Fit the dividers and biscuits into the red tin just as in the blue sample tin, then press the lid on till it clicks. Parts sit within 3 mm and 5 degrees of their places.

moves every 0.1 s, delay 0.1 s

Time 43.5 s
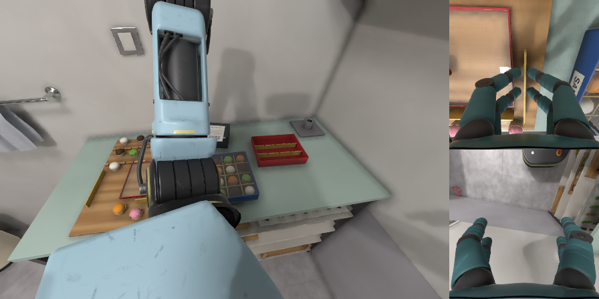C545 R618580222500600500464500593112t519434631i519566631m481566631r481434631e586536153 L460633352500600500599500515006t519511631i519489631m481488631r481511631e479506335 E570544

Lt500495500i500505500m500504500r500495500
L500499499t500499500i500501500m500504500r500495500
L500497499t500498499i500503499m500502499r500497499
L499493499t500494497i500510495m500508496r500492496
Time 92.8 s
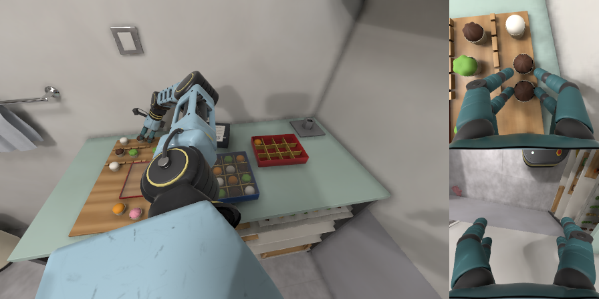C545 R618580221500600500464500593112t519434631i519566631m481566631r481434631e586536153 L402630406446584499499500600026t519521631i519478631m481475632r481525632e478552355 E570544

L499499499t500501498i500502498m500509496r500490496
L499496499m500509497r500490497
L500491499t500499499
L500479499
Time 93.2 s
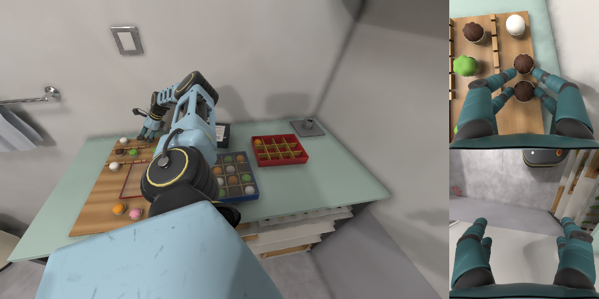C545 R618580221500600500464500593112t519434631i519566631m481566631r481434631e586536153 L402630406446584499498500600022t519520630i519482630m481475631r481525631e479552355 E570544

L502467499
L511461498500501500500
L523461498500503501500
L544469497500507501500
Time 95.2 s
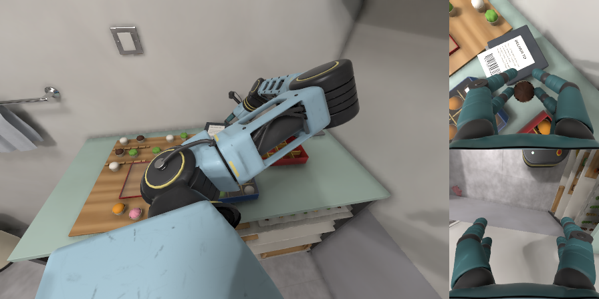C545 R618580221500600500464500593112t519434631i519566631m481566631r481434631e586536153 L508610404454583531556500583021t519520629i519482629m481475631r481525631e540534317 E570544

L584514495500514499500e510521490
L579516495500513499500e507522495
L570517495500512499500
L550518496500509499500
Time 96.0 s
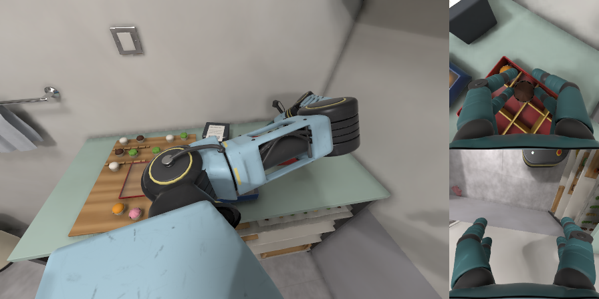C545 R618580221500600500464500593112t519434631i519566631m481566631r481434631e585536153 L549619403462583540573500568021t519520629i519482629m481475631r481525631e544547313 E570544

hold
hold
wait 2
L498502500
L497505501
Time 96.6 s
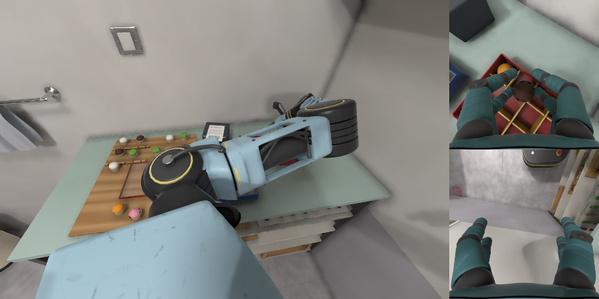C545 R618580221500600500464500593112t519434631i519566631m481566631r481434631e585536153 L550620403463584540574500568021t519520629i519482629m481475631r481525631e545547313 E570544

L496511502499501500500
L495516503
L495518503
L495515503
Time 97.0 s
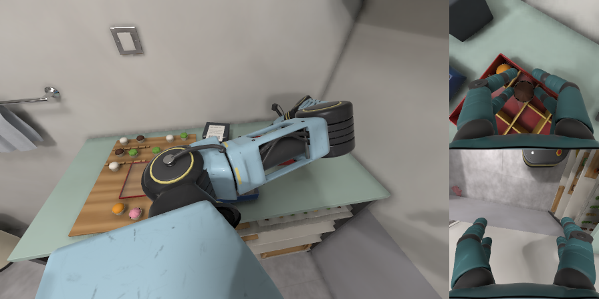C545 R618580221500600500464500593112t519434631i519566631m481566631r481434631e585536153 L549623404463584540574501567021t519520629i519482629m481475631r481525631e544549315 E570544

L496510502
hold
hold
hold
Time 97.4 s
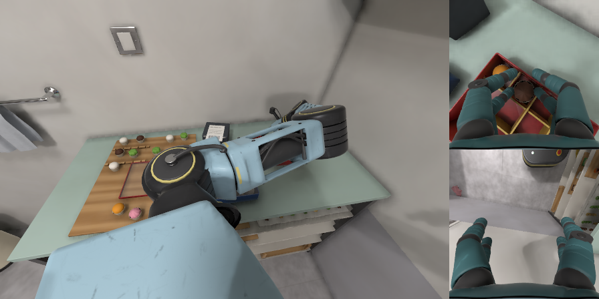C545 R618580221500600500464500593112t519434631i519566631m481566631r481434631e585536153 L548628405463584540574501567021t519520629i519482629m481475631r481525631e544552316 E570544

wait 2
L498500499
L498501500t500502501i500497501m500506499r500494499
Lt500506501i500492501m500500499r500500499
Lt500509502i500489502m500496500r500504500
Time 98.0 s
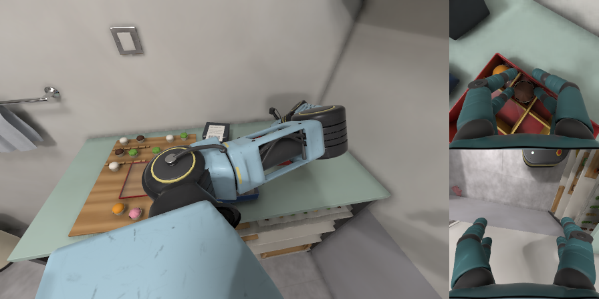C545 R618580221500600500464500593112t519434631i519566631m481566631r481434631e585536153 L548628405463584540574501567023t519521630i519481629m481475631r481525631e544552316 E570544

Lt500508501m500496500r500504500
Lm500496500r500504500
hold
Lm500496500
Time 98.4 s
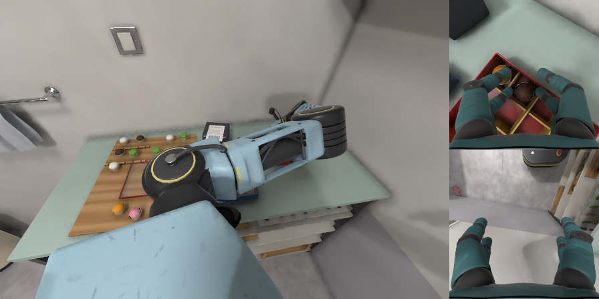C545 R618580221500600500464500593112t519434631i519566631m481566631r481434631e586536153 L548628405463584540574500567042t519529631i519471631m481472631r481528631e544552316 E570544

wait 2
Lm500496501r500503500
L498500499
hold
Lm500495501
L499501500
hold
Lm500494501
Lr500503501
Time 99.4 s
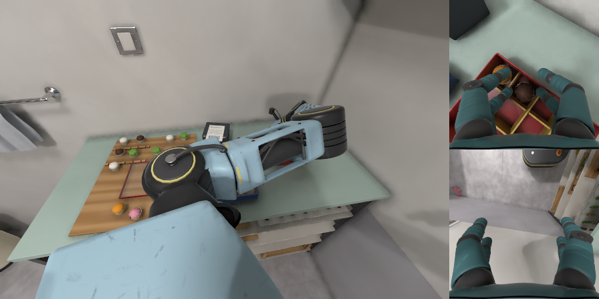C544 R618580221500600500464500593112t519434631i519566631m481566631r481434631e586536153 L548628405463584540574500567042t519530631i519471631m481472631r481529631e544552316 E570544

Lm500494501
L499500499m500493501
L499498499
L501491497
L503479494m500493501
L499468493m500496501
L489461494500499500500m500502500r500499500
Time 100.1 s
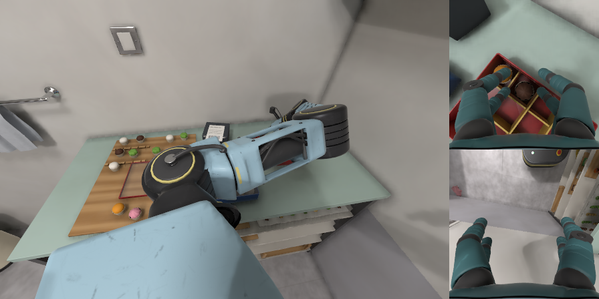C545 R618580221500600500464500593112t519434631i519566631m481566631r481434631e585536152 L548626404463584540574500567042t519530631i519471631m481467632r481531632e544550315 E570544

L470464498500497500500m500505499
L449471503500495500500r500498499
L430480507500493500500
L418486508500492500500
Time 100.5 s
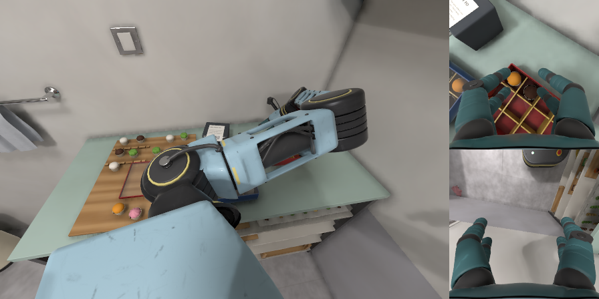C544 R618580221500600500464500593112t519434631i519566631m481566631r481434631e585536153 L541614403463584539573500569042t519530631i519471631m481469631r481530631e544541312 E570544

L412490508500492501500e484475518
L410493508500492501500e481478524
L409495508500492501500
L409496508500492501500
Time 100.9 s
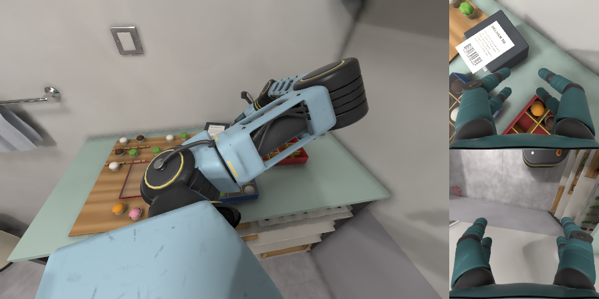C545 R618580221500600500464500593112t519434631i519566631m481566631r481434631e586536153 L514610406460584536567500575042t519530631i519471631m481470631r481529631e539532316 E570544

L409498509500492500500
L410499509500492500500
L409500509501492500500
L408502509501492501500
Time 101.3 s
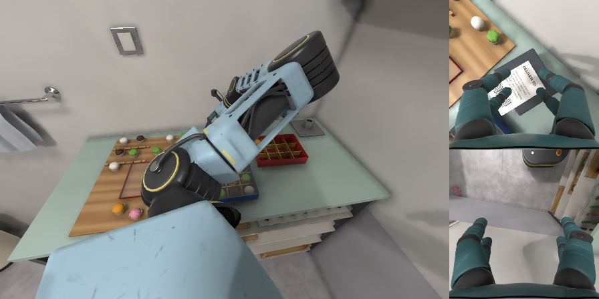C545 R618580221500600500464500593112t519434631i519566631m481566631r481434631e586536153 L484610409457584532559500580042t519530631i519471631m481470631r481529631e529526328 E570544

L410504508501492501500
L417506507501492501500
L434508505501494501500
L456511504
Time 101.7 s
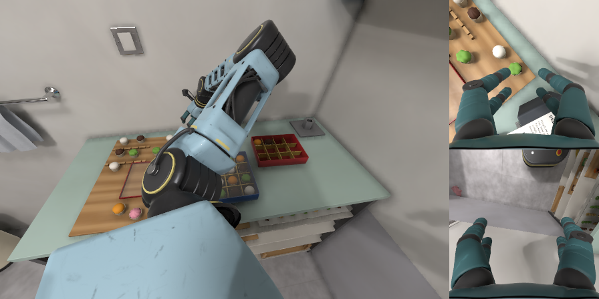C545 R618580221500600500464500593112t519434631i519566631m481566631r481434631e586536153 L455611411454584528552500586042t519530631i519471631m481470631r481529631e514525340 E570544

L476510502
L489507501
L496504500
L499502499500499500500
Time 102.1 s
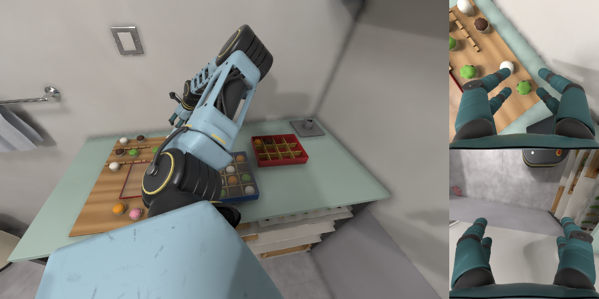C545 R618580221500600500464500593112t519434631i519566631m481566631r481434631e586536153 L443615412453584527549500587042t519530631i519471631m481470631r481529631e507527345 E570544

hold
hold
hold
hold
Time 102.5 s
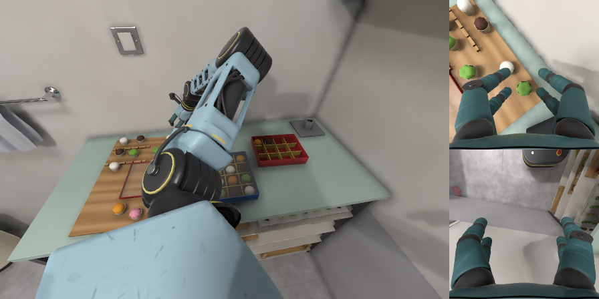C545 R618580221500600500464500593112t519434631i519566631m481566631r481434631e586536153 L443615412452584526548500587042t519530631i519471631m481470631r481529631e507528345 E570544

hold
hold
L500498498
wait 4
L499503499t500501500i500498500m500499500r500501500
L499508499
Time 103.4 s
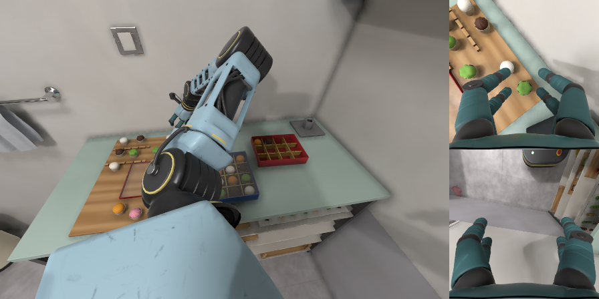C545 R618580221500600500464500593112t519434631i519566631m481566631r481434631e586536153 L443615412452584526549500587042t519530631i519471631m481470631r481529631e507528345 E570544

L500518499
L500526499
L500529499
L500527499
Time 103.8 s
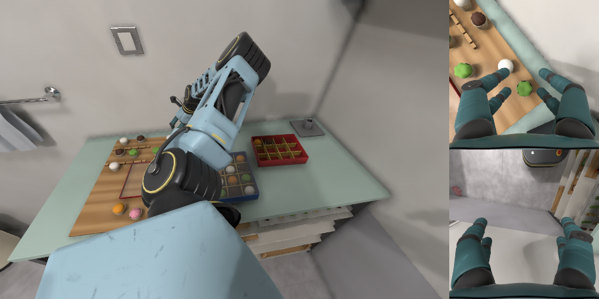C545 R618580222500600500464500593112t519434631i519566631m481566631r481434631e586536153 L443620412452584526548500588044t519530631i519470631m481470631r481530631e507531346 E570544

L500519499
hold
L499503498
hold
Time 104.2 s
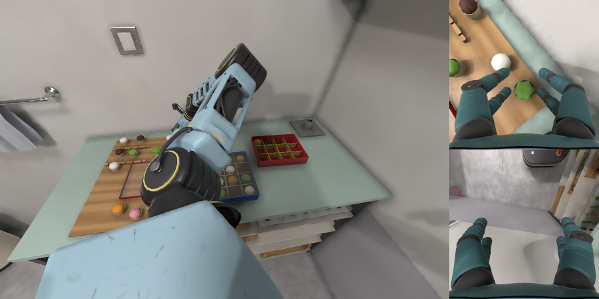C545 R618580221500600500464500593112t519434631i519566631m481566631r481434631e586536152 L443628412452584526548500588044t519530631i519470631m481470631r481530631e506536348 E570544

hold
hold
L500500499t500494500i500506500m500506500r500495500
L500501499t500488500i500512500m500512500r500489500
Lt500488500i500512500r500489500
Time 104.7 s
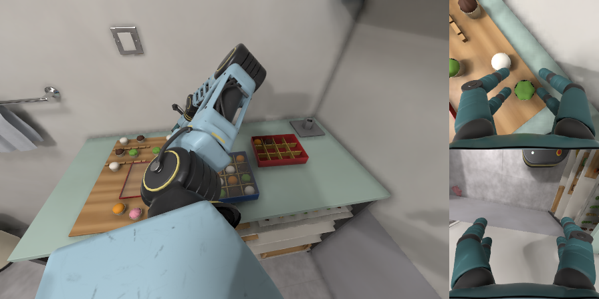C545 R618580221500600500464500593112t519434631i519566631m481566631r481434631e586536153 L443628412452584526548500587043t519529631i519470631m481470631r481529631e506536348 E570544

Lt500495500i500511500m500510500r500489500
Lt500495500i500505500m500499500r500501500
Lt500498500i500502499m500505499r500496499
L499497499t500495498i500505497m500510497r500491497
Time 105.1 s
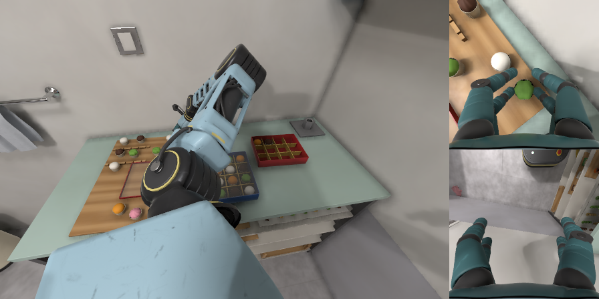C545 R618580222500600500464500593112t519434631i519566631m481566631r481434631e586536153 L444628412452584526548500587018t519518631i519483631m481476632r481524632e506536349 E570544

L499492499i500505497r500490497
L500479499m500510497
L502466499500502500500
L511457497500505500500i500501500
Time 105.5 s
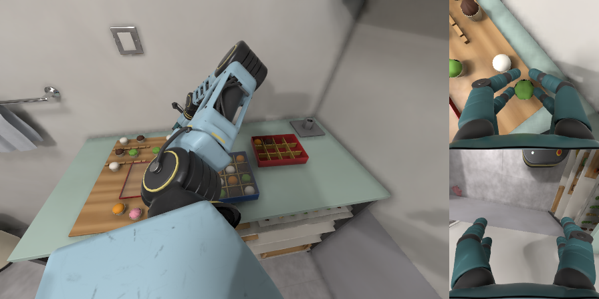C545 R618580221500600500464500593112t519434631i519566631m481566631r481434631e586536152 L444625412453584527549500587010t519514629i519487628m481477631r481523631e506534348 E570544

L524455496500511500500
L543462493500519501500
L561471492500526501500
L574482491500531500500
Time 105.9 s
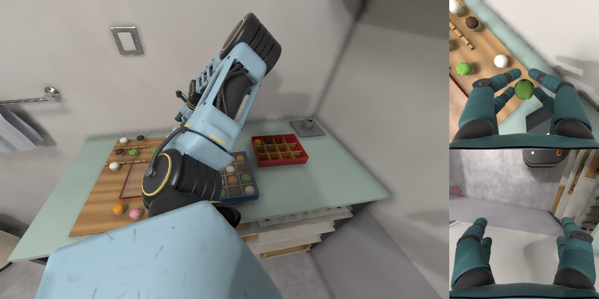C545 R618580221500600500464500593112t519434631i519566631m481566631r481434631e586536153 L453611411457584533561500579010t519514629i519488629m481477631r481523631e509523341 E570544

L580490491500534500500
L583496490500535500500
L584498490500536500500
L586500490500537499500
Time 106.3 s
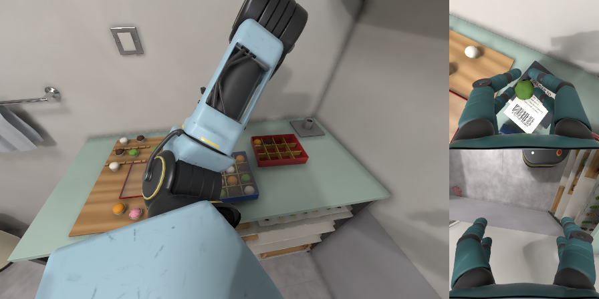C545 R618580222500600500464500593112t519434631i519566631m481566631r481434631e586536153 L480608409472583547586500551009t519514629i519488629m481477631r481523631e513512330 E570544

L587500491499538499500
L587501491499538499500
L587502491499537499500
L586505491500537499500
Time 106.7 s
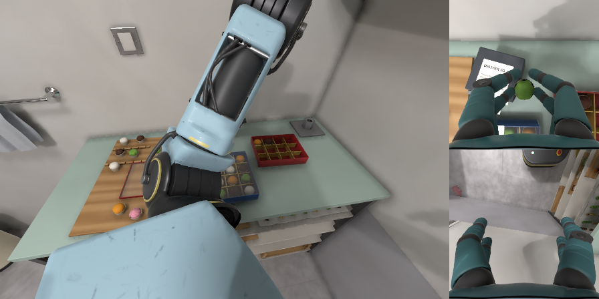C545 R618580222500600500464500593112t519434631i519566631m481566631r481434631e586536153 L509608407493584554599501511009t519514629i519488629m481477631r481523631e513506325 E570544

L582507492500536499500
L567507493500529499500
L550505494500522498500
L537504496500517498500
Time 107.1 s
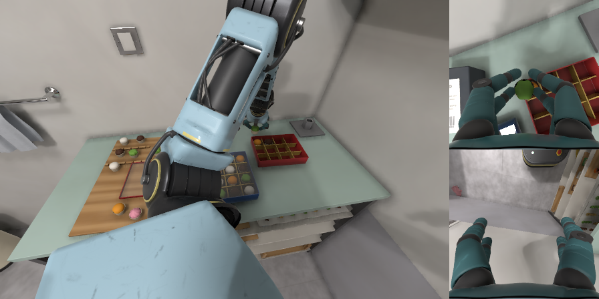C545 R618580221500600500464500593112t519434631i519566631m481566631r481434631e586536153 L534610405513584553597501474009t519514629i519488629m481477631r481523631e512507326 E570544

L531504496500514499500e500508508
L529504496500513500500e510510503
L534506496499515500500e522513497
L546508495500520499500e533520494
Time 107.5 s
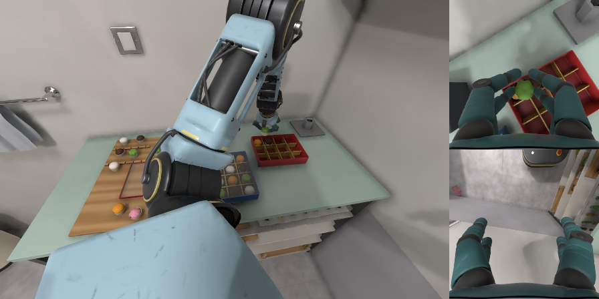C545 R618580221500600500464500593112t519434631i519566631m481566631r481434631e586536153 L545612404521584550591501459009t519514629i519488629m481477631r481523631e512509328 E570544

L553511495500523498500e536526493
L545513496501519498500e530526496
L529513497501513499500e520521499
L514510498e512514501
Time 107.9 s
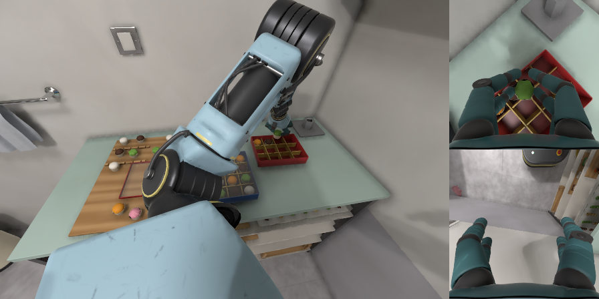C545 R618580221500600500464500593112t519434631i519566631m481566631r481434631e585536153 L561616403532584544580501440009t519514629i519488629m481477631r481523631e522516326 E570544

L504506499e507509500
L501503499500501499500e504505500
L499501499
hold
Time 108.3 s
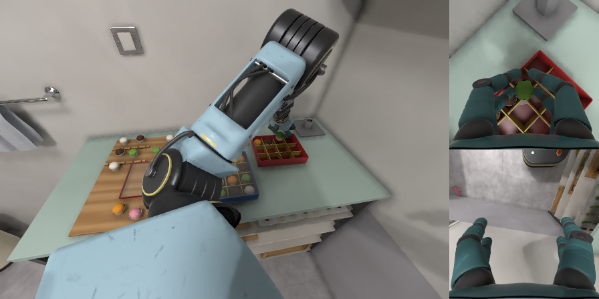C545 R618580221500600500464500593112t519434631i519566631m481566631r481434631e586536153 L563618403534584543578500437009t519514629i519488629m481477631r481523631e526519326 E570544

hold
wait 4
L498500499
hold
hold
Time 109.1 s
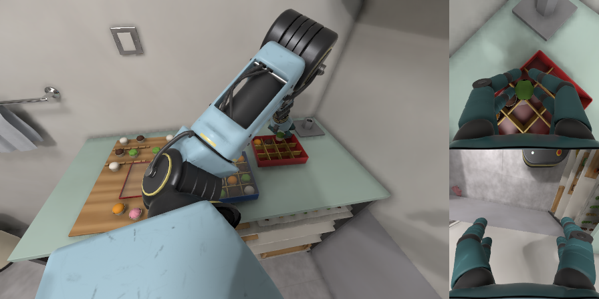C545 R618580221500600500464500593112t519434631i519566631m481566631r481434631e586536153 L563618403534584543578500437009t519514629i519488629m481477631r481523631e525520327 E570544

L499499499
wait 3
L499501500
L500504501
L501510502500499500500
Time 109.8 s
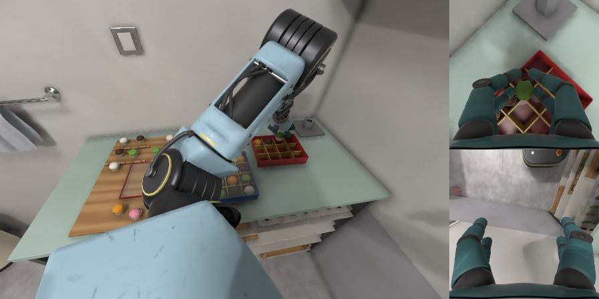C545 R618580221500600500464500593112t519434631i519566631m481566631r481434631e586536153 L563619403534584543578500437009t519514629i519488629m481477631r481523631e525520327 E570544

L503516504e510518503
L504520505e512522503
L504521505e513524503
L503517504e509520504
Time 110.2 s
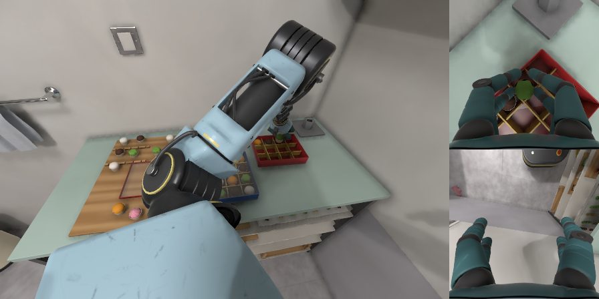C545 R618580221500600500464500593112t519434631i519566631m481566631r481434631e586536153 L564623404534584543578500438009t519514629i519488629m481477631r481523631e527524328 E570544

L502512503e507515502
L500507501e506511500
L499503500e506508498
hold
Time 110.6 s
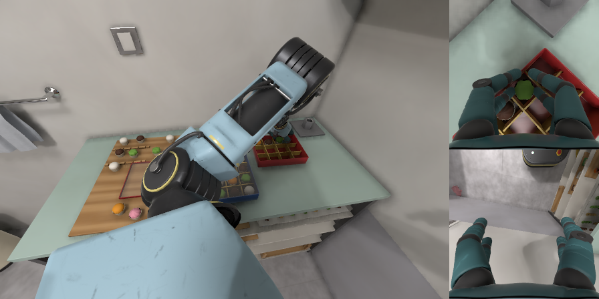C545 R618580221500600500464500593112t519434631i519566631m481566631r481434631e586536152 L565628406534584543578500438009t519514629i519488629m481477631r481523631e530529329 E570544

hold
hold
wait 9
L499500499t500501501i500499501m500508498r500492498
L500501500t500505501i500494502m500504499r500496499e506507497
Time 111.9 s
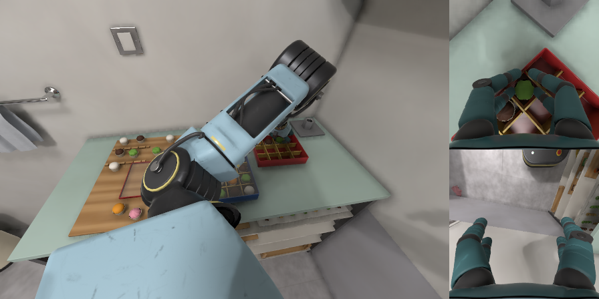C545 R618580221500600500464500593112t519434631i519566631m481566631r481434631e586536153 L565629406534584543578500438009t519514629i519488629m481477631r481523631e531530328 E570544

Lt500511501i500488502m500498499r500501499
Lt500512501i500486502m500496500r500503500
Lm500496500r500503500
hold
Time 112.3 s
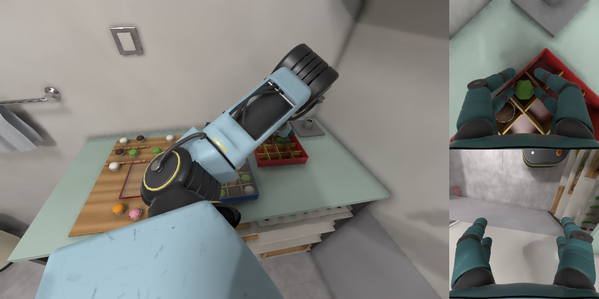C545 R618580221500600500464500593112t519434631i519566631m481566631r481434631e586536153 L565629406534584543578500438031t519525631i519477631m481475631r481525631e532531328 E570544

L498498498m500497500
L497495497m500496500r500502500e505500493
L495485495e510497484
L492474493e514493475
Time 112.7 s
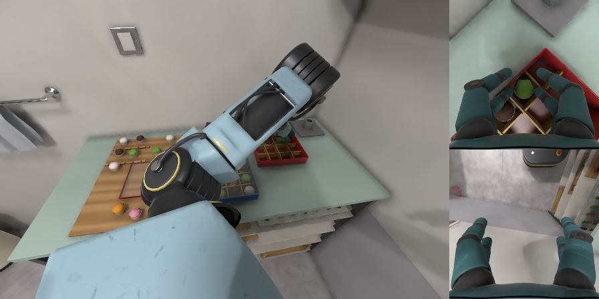C545 R618580221500600500464500593112t519434631i519566631m481566631r481434631e586536152 L565628405534584543578500438037t519527631i519473631m481473631r481526631e532531327 E570544

L485464492500498500500e514489470
L475461494500495500500m500501500e513490469
L456467497499489500500e515498470
L438475501500484500500e513503477
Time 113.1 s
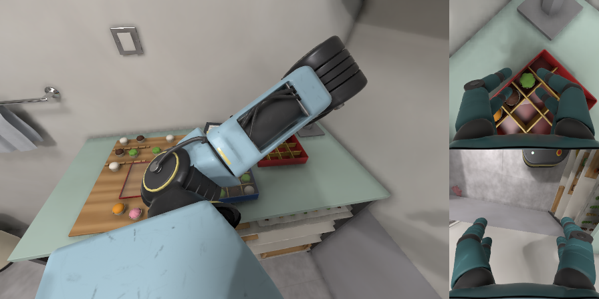C545 R618580221500600500464500593112t519434631i519566631m481566631r481434631e586536153 L559617404533584544580500440037t519527631i519473631m481472631r481527631e536527319 E570544

L424483503500480500500
L416488504500478500500
L410490505500477500500
L407492504500476501500e487491516
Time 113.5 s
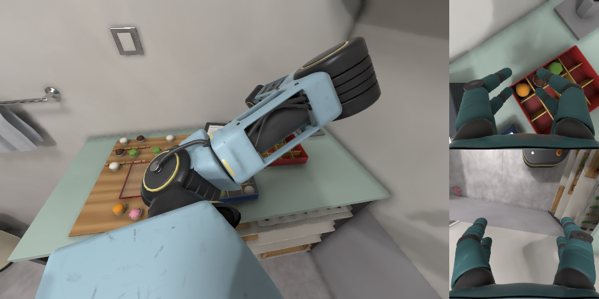C545 R618580221500600500464500593112t519434631i519566631m481566631r481434631e586536153 L535612405523584550591499459038t519527631i519473631m481473631r481527631e538526313 E570544

L407494504500476501500e484492521
L408495503499476501500e482494524
L409497504499476501500e481498527
L410498504500476501500e479501530
